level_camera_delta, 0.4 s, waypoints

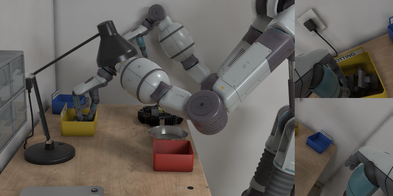R -65 360 1997, 0 100 0, -100 0 -1, 119, tips 21 -14 152, 30 130 154, 6 130 155. L -227 506 1558, 0 100 0, 96 0 30, 3, tips 21 -42 153, 24 -75 155, 9 -56 78. Base. Camera 567, 1 27 96, 100 -3 0

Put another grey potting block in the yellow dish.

R500500500 L500500500500500500505t501504500i500497500m500500500 B500500500
